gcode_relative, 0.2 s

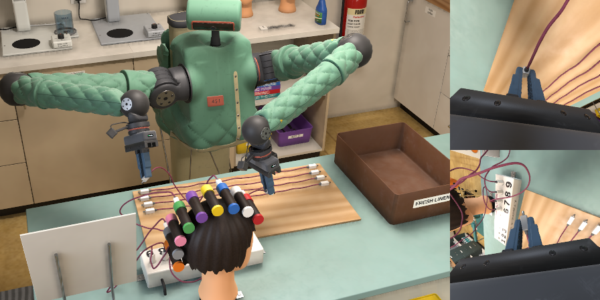R 663 -494 201, 56 -7 -83, -79 -34 -50, 12. L 769 -135 113, 13 17 -98, -98 -13 -15, 12. Base. Camera 2145 -910 1210, -78 35 -52, 41 91 0

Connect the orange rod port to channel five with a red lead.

T1 G91 G1 X22.9 Y-8.1 Z4.7 A3.3 B-4.9 C6.0 S0.0
T2 G91 G1 X7.1 Y-33.9 Z5.0 A-7.1 B-1.8 C2.7 S0.0
